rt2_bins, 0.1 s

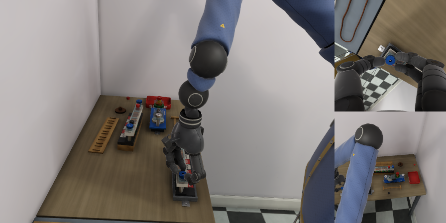R 495 123 86, 0 -1 -100, 88 -48 1, 22, tips 0 -23 158, 15 22 160, -15 22 160. Base. Camera 265 726 611, 40 -80 -45, -87 -48 8

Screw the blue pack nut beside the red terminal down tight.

0 128 128 128 129 128 165 217 128 128 128 128 128 128 128 128 128 128 128 128
